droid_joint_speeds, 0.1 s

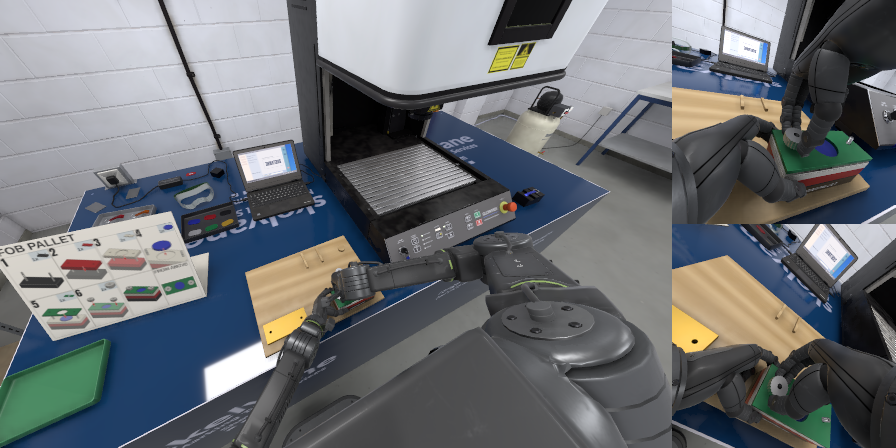R joints 38 54 -81 121 18 -72 84, 391 -180 84, -15 3 -99, 98 -12 -15, 21, tips 12 22 104, 19 55 105, 5 55 105, -8 34 49, -18 34 45. L joints 3 -1 -49 77 0 -16 70, 389 -182 40, 0 -84 -55, -100 0 0, 52, tips 12 -8 105, 19 -73 105, 5 -72 105, -9 -36 47, -18 -35 43. Torso joints 913. Base. Head -26 47. Camera 124 -37 723, 61 -30 -73, -44 -90 0

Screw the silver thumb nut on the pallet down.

[0.08, 0.07, -0.06, 0.00, 0.09, 0.23, -0.36, 0.93, 0.000, 0.000, 0.000, 0.003, -0.012, 0.002, 0.000, -0.010, -0.005, 0.000, 0.000, 0.000, 0.000, 0.000, 0.000, 0.00, 0.00, 0.00, 0.00, 0.00, 0.00, 0.00, 0.54, -0.006, 0.086, 0.030, 0.006, -0.046, 0.009, 0.006, -0.040, 0.015, 0.000, 0.000, 0.000, 0.000, 0.000, 0.000, 0.000, 0.000, 0.000, 0.00, 0.00, 0.00]
